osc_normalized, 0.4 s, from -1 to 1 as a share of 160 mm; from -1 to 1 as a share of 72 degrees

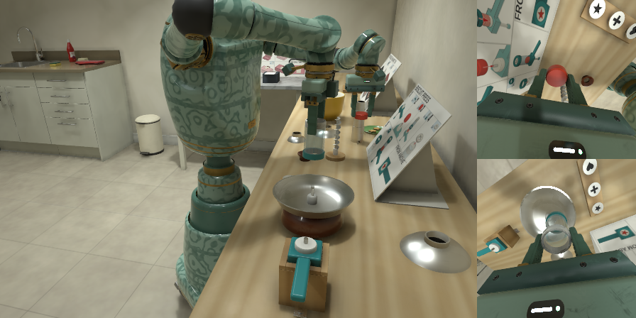R 451 -250 1052, 0 -2 -100, 0 100 -2, 50. L 507 83 1005, -1 0 -100, -93 -36 1, 39. Base. Camera 673 -1054 1318, -44 81 -39, 88 47 -4

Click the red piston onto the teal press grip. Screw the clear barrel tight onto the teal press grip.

[0.001, -0.004, -0.001, 0.002, 0.001, 0.000, 0.28, 0.004, -0.009, 0.000, 0.000, 0.000, 0.000, 0.47, 0.110, -0.579, -0.118]
